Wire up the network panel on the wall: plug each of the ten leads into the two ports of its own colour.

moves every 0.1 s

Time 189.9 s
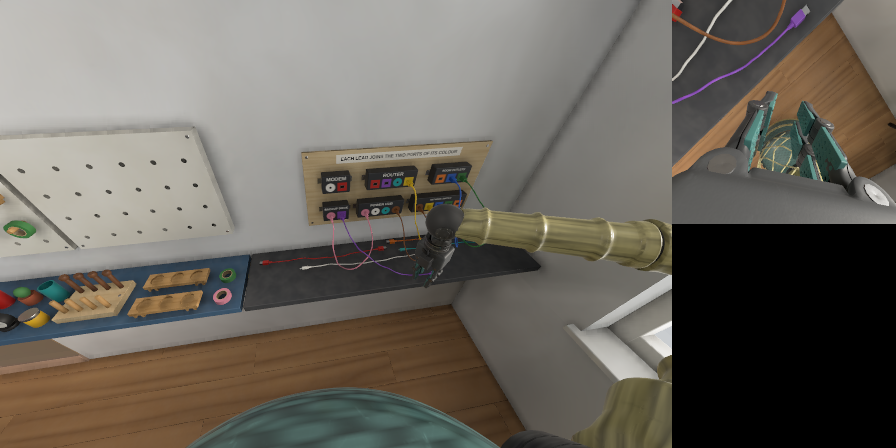C540 R567644357507600507566500425030e668568300

R520545505499518502500
R520541511499518502503
R521534519499517502500
R521527527499515503507
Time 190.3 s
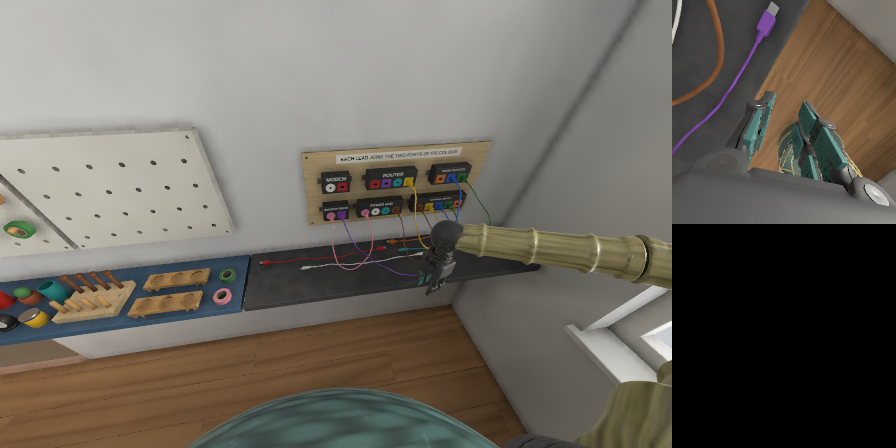C540 R577664363505600502541500409036e670573298

R522518536499513503500
R522509540499510504500
R517502535500507503500
R511498524500504502500e498502504
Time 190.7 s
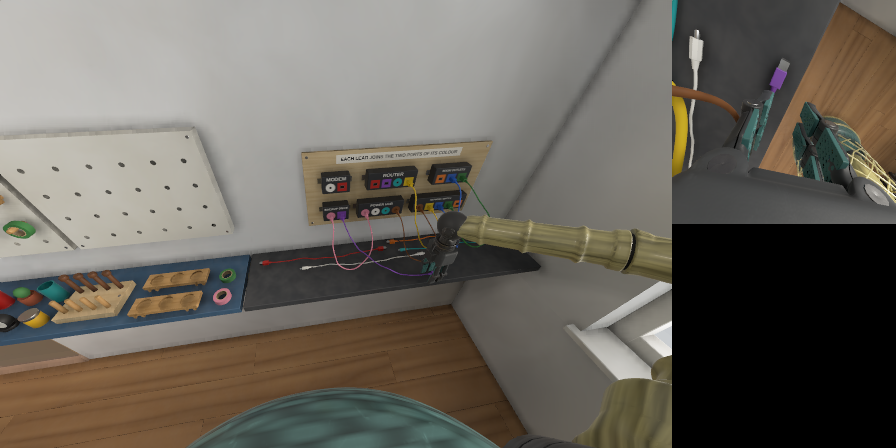C540 R585668379500600500528500404038e669573300

R505497512
R501498504501500500503
R500499500501500500503
hold
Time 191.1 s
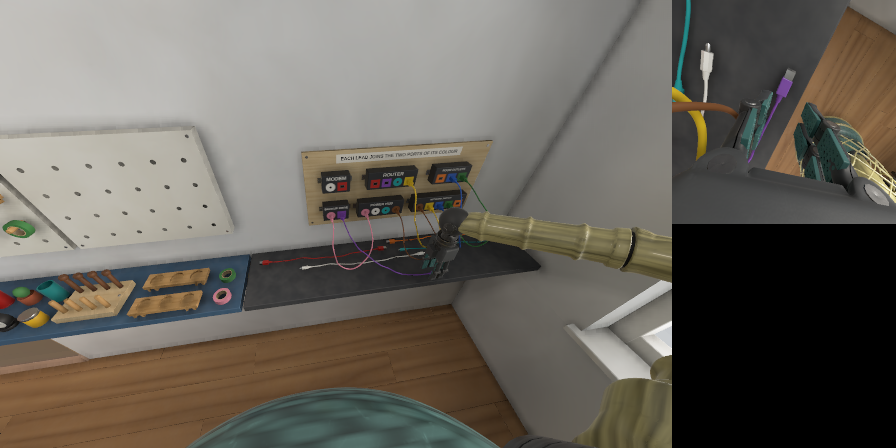C540 R587667381499600500527501404041e669573300

hold
hold
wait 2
R500503503500503499492
R500507506500506499483
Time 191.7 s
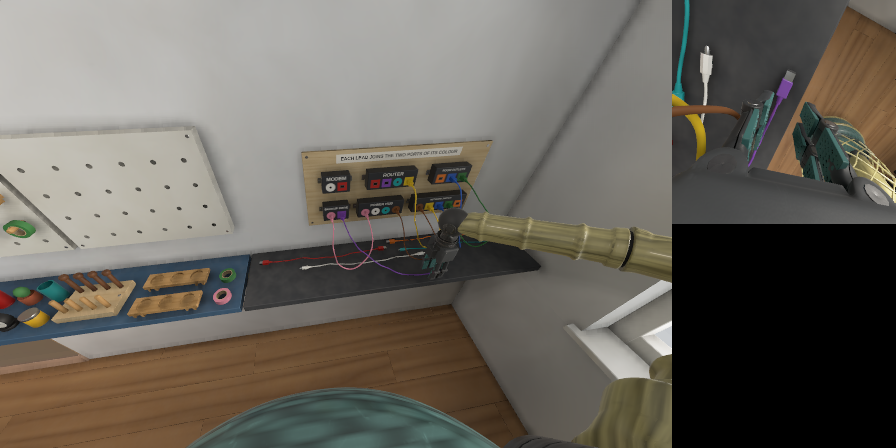C540 R587668381500600501525501403038e668573301

R501511508500508500500
R501514508500509500500
R501515505500506500500
R500514502
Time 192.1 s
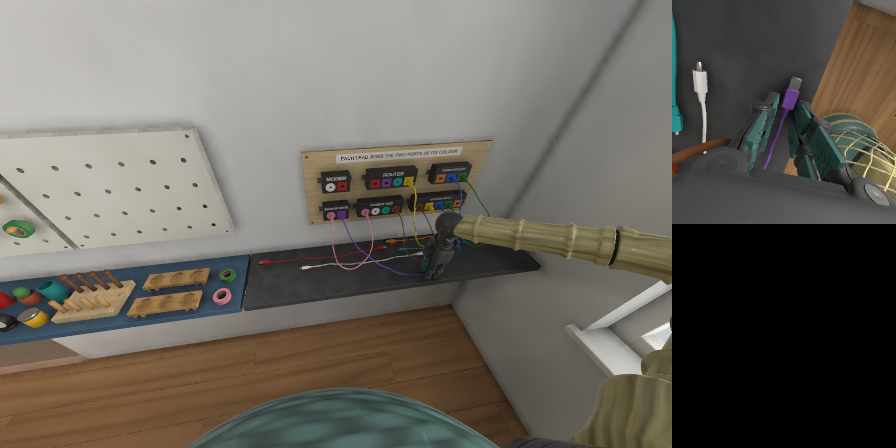C540 R587674384500600500514500401024e667574304

R500508500
hold
R500503500500500500476
hold
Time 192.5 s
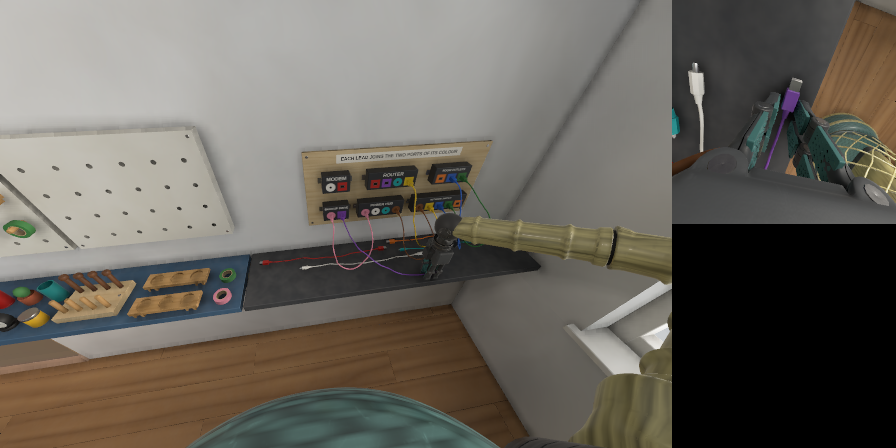C540 R587675384500600500514500401015e666574305

hold
hold
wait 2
R499492500
R500481498
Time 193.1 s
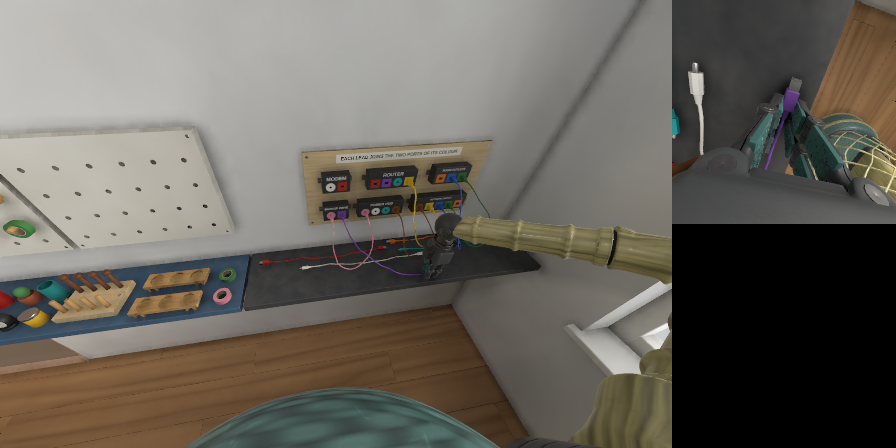C540 R587674384500600500514500401014e667574304

R501477486
R501478472
R499482460
R496483455500499500500
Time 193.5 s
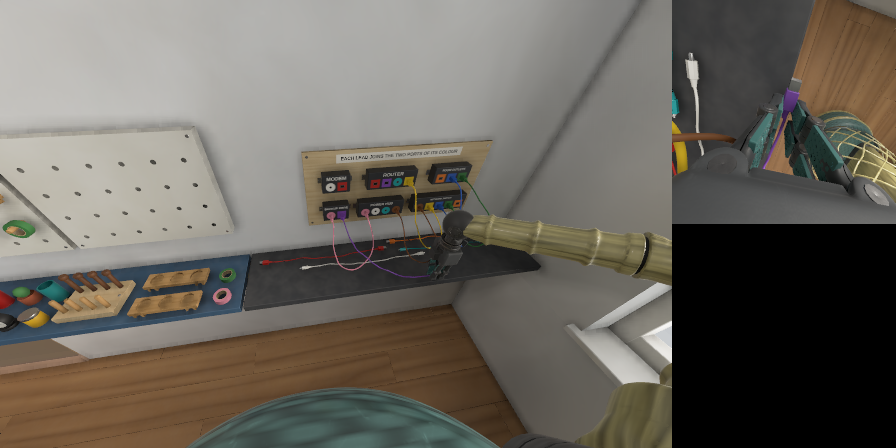C540 R587665374500600501514501401014e672573294

R491480464499495500500
R486474477499490500500
R484473487499485500500e500499499
R484474492499482500500
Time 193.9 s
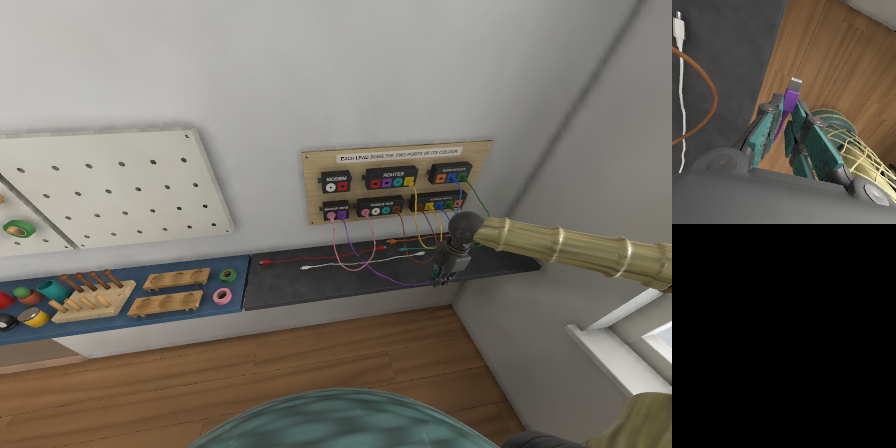C540 R583655362500600501528501404014e675574287

R484473494499481500500
R482470496500481500500
R480468496500481499500
R479465497500480499500
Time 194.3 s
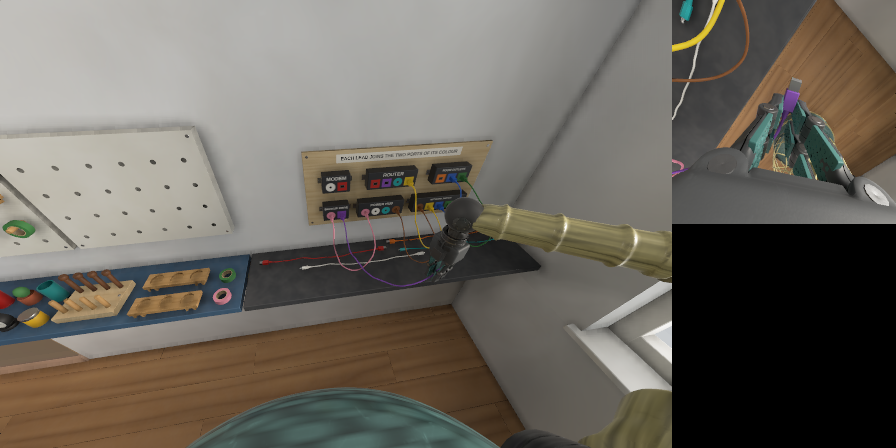C540 R575642360500600501554501416014e673570291

R478465499500480500500
R479466501499481500500
R480467503500481500500e491487517
R481469505500480500500e491490517
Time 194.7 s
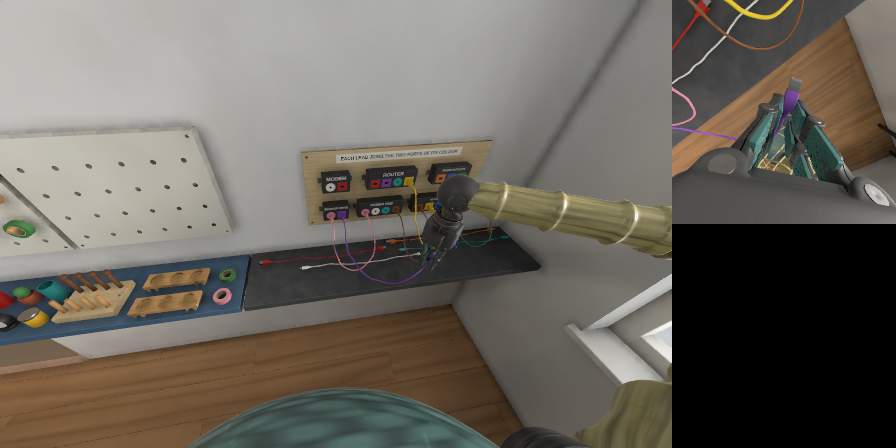C540 R566627360500600501576500435014e669564298

R482471507500480500500e490487517
R483471510500481500500e488484518
R481468515500481500500e485481521
R480465521500481500500e481480525
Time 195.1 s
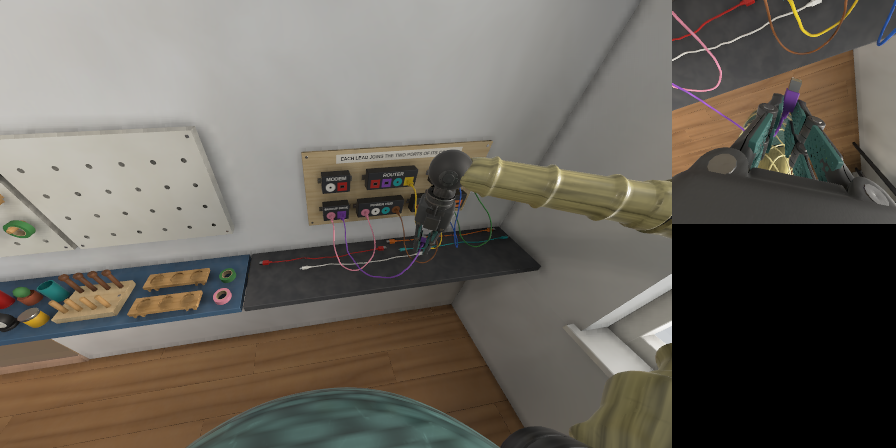C540 R559614365500600501592501461014e664557306

R481467528500481500500e480481526
R482469533500481500500e478482527
R485473538500481500500e477485527
R486475540501481500500
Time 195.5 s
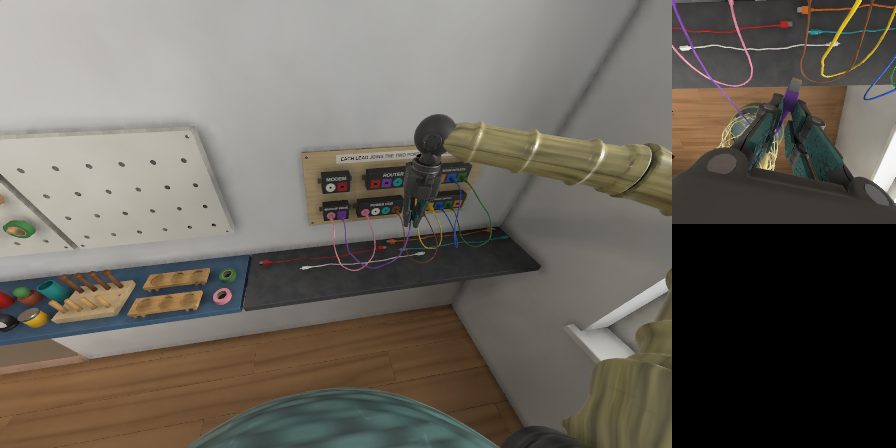C540 R551601379499600499599501489014e654550318

R487477541501481500500
R488480540501482500500
R490487537501487499500e479493521
R492494532501493499500e483498518
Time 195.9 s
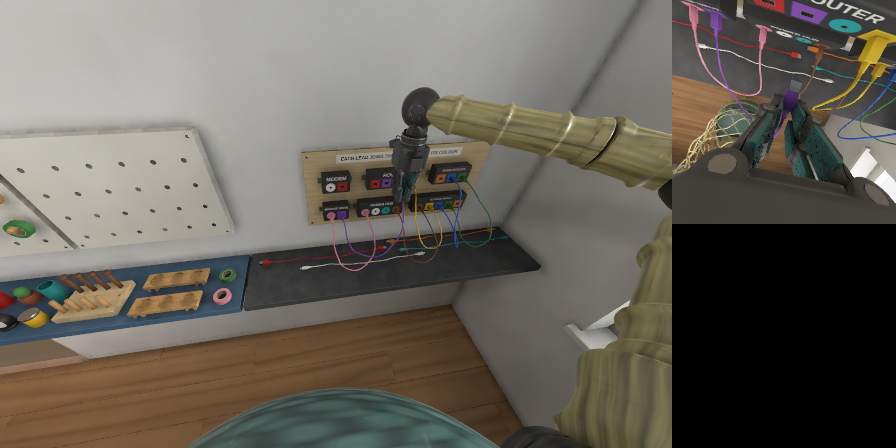C540 R546592396500600499599501514014e644544328

R495499527e486499514
R496501522e490499510
R498502512
hold
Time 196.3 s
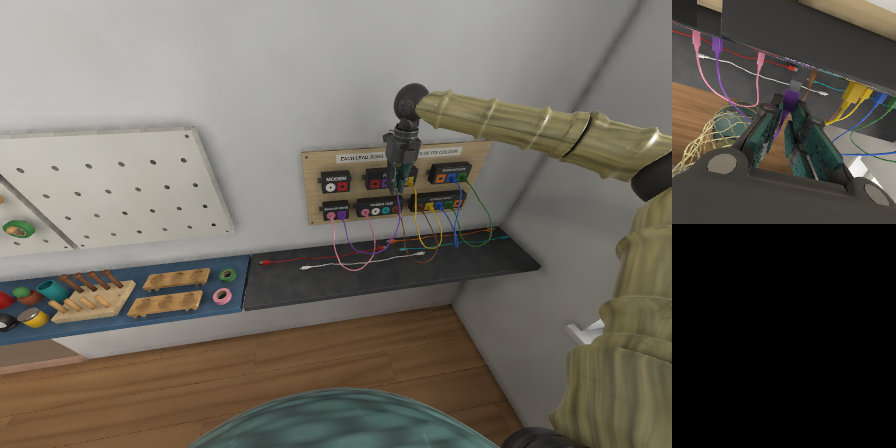C540 R544593405500600500599500516014e639544332

R500500499
hold
hold
hold
R498505504
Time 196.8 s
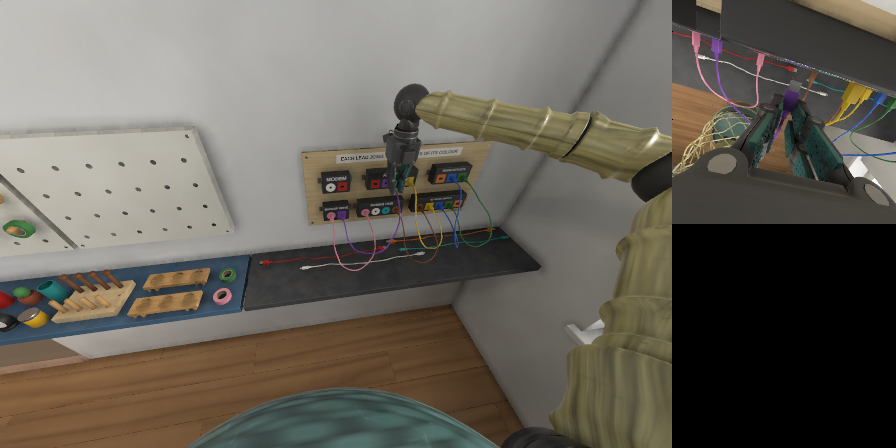C540 R544593405500600500599500516014e639544332

R497510508
R496512510
R496509509
R498503506
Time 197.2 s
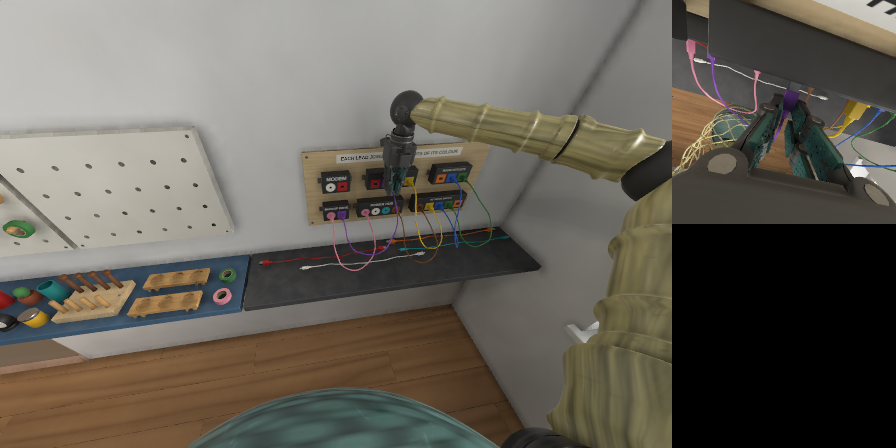C540 R543597409500600500599500516014e637545335

R499499505
hold
hold
hold
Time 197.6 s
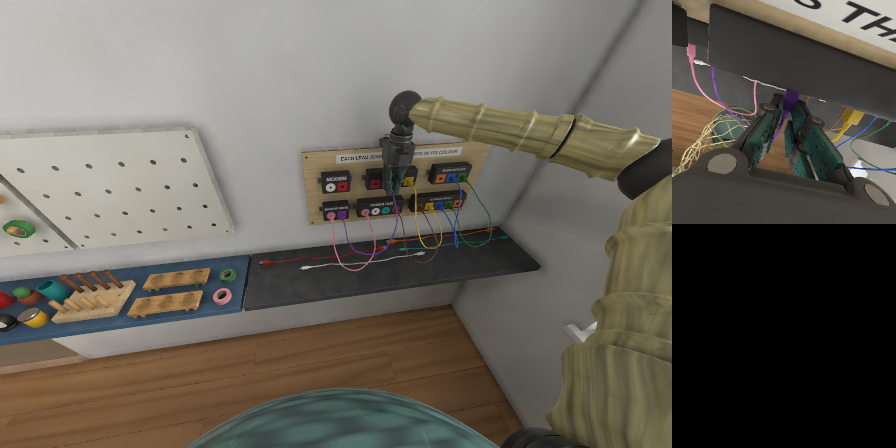C540 R543597410500600500599500516014e636545335

R499499504
R498498508
R498498510
R498498511
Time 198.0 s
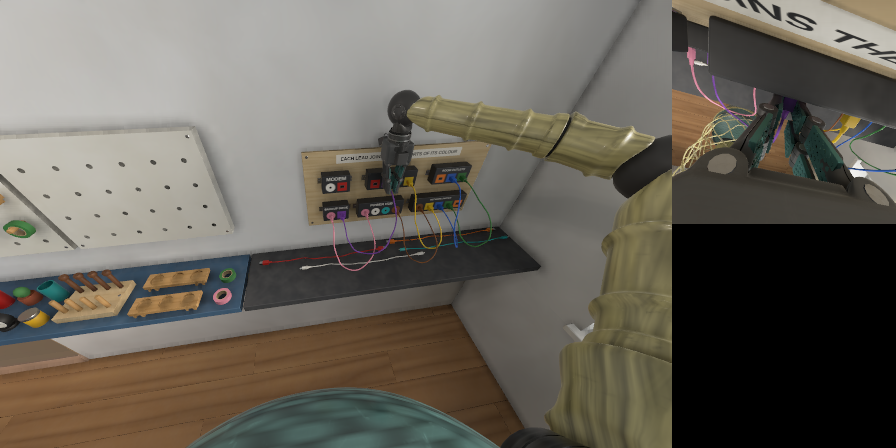C540 R542597412500600499599500516014e635544337

R499500508e497504504
R498502508502500500500e498504503
hold
R498500508
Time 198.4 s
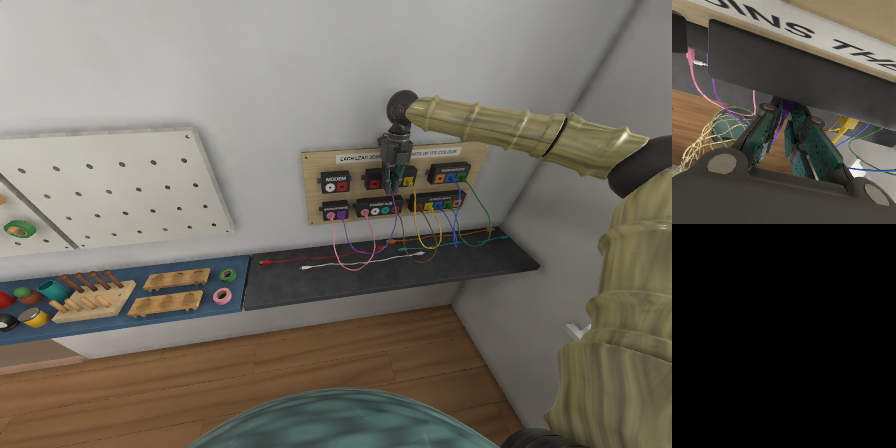C540 R542597413501600498599500517014e634545338

hold
hold
R498500503
R499500499
hold
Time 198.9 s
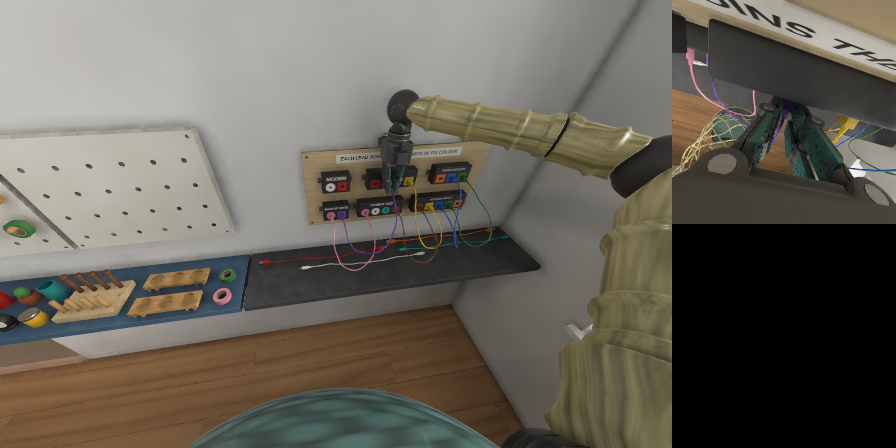C540 R542597412501600499599500516014e635545337

R499499499
R499499499
hold
R499499500
R499499504
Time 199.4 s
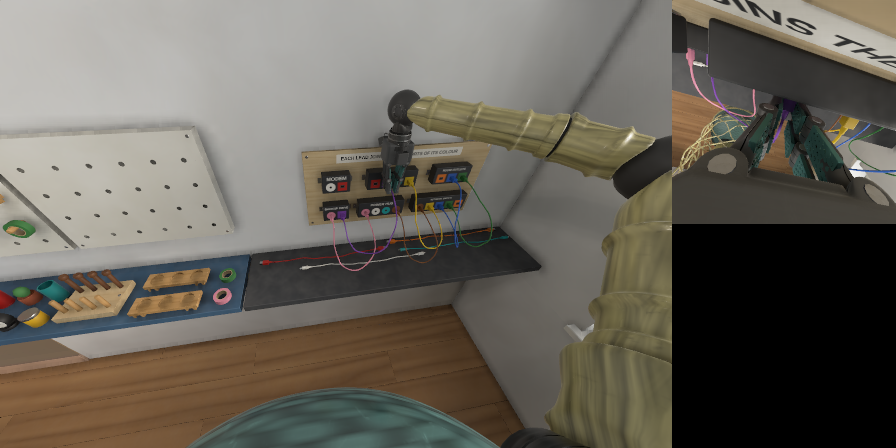C540 R543597412500600499599500516014e635545336

R498499507
R499500505
R500500500502500500516
R499500500
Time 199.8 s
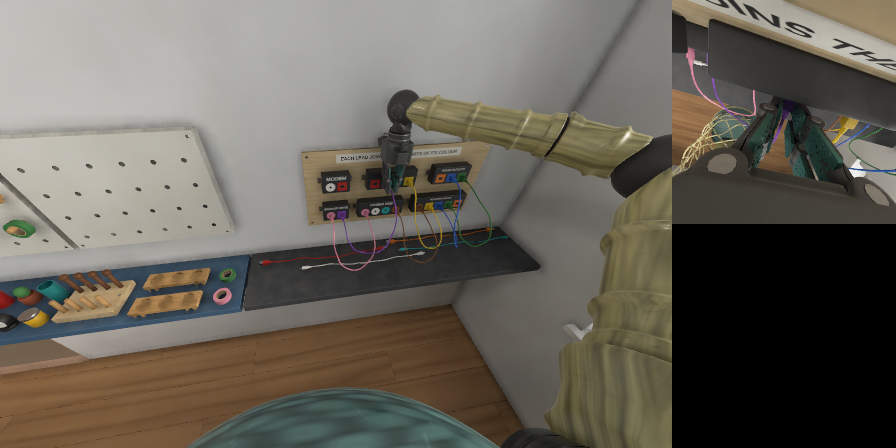C540 R543597412500600499599500516015e635544337

hold
R499499499
R500499498
R501500499
